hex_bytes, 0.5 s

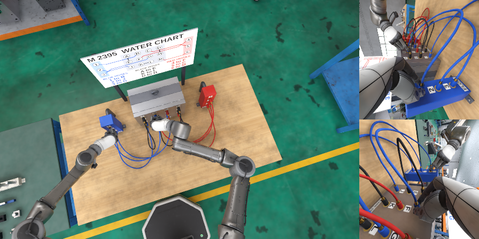R -126 1171 304, -23 67 71, -95 0 -30, 0, tips 17 41 133, 17 65 136, 7 48 67, -11 47 60. L -380 1168 222, -22 66 71, -96 0 -29, 1, tips 17 -39 133, 17 -64 136, 7 -49 68, -11 -47 60. Base. Camera 1350, 1 97 24, 100 -1 0

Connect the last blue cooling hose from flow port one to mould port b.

800800800800800800FFE8008008008008008008008008008008008007F980381B800800800FFF800800800800800800800800800800800800800800800
